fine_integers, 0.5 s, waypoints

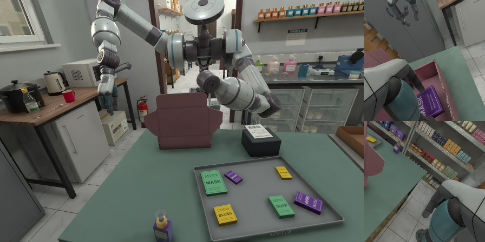R 658 -450 170, 0 0 -100, 100 0 0, 16, tips 21 33 153, 23 83 155, 9 54 93. L 661 -106 66, -1 0 -100, -26 97 0, 42, tips 22 -15 153, 22 -99 154, 9 -56 79. Base. Camera 1409 -10 479, -89 -12 -45, -10 99 -7
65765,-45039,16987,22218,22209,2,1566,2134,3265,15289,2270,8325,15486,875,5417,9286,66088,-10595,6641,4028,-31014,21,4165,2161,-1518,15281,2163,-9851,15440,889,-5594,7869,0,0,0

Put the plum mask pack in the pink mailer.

65742,-45040,16997,22227,22205,3,1552,2139,3256,15291,2232,8363,15488,859,5460,9273,66175,-10636,2821,4037,-31066,68,2682,2161,-2068,15281,2213,-9301,15440,892,-5576,7847,1,0,0
